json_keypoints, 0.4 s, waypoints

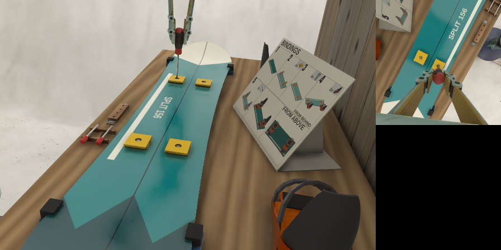R 548 -629 178, -3 0 -100, -29 96 1, 32. Base. Camera -764 -834 483, 88 10 -46, 14 -99 7
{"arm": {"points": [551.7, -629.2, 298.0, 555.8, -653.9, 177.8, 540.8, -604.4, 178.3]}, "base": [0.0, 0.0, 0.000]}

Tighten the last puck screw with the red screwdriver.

{"arm": {"points": [551.0, -632.5, 295.0, 541.6, -652.4, 175.1, 555.7, -611.5, 175.0]}, "base": [0.1, 0.6, 0.000]}
